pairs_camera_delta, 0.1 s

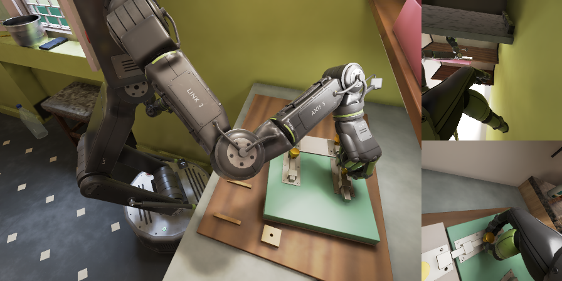R 350 66 561, 3 68 73, 42 65 -63, 19, tips 14 29 124, 24 63 126, 6 63 124, -10 42 56, -22 41 51. L -112 -273 1036, 44 -88 -18, -76 -47 45, 96, tips 15 12 123, 21 -106 124, 4 -106 125, -13 -107 122, -28 -104 102. Base. Camera 1344, -3 -70 -72

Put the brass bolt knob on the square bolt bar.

R: position x=-1 y=+1 z=+0 rotation rx=-0.2 ry=+0.3 rz=+0.5 grip=-15 thumb thumb_x=+2 thumb_y=+8 thumb_z=-2 index index_x=-1 index_y=-6 index_z=-1 middle middle_x=+0 middle_y=-4 middle_z=-1 ring ring_x=+0 ring_y=+0 ring_z=+0 little little_x=+0 little_y=+0 little_z=+0 | L: position x=-1 y=+0 z=+0 rotation rx=+0.0 ry=+0.1 rz=-0.1 | base forward=+0 left=+0 turn_left=+0.0
